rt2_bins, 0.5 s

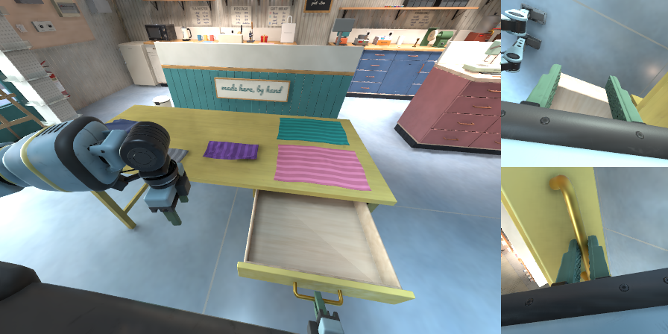R 302 -178 714, 87 0 -49, -49 0 -87, 12. L 392 237 979, 0 0 -100, 99 17 0, 60. Base. Head 9 43. Camera 172 12 1369, 72 11 -68, 15 -99 0

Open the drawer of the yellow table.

0 118 128 129 128 127 129 254 128 128 128 128 128 128 116 128 128 128 128 128
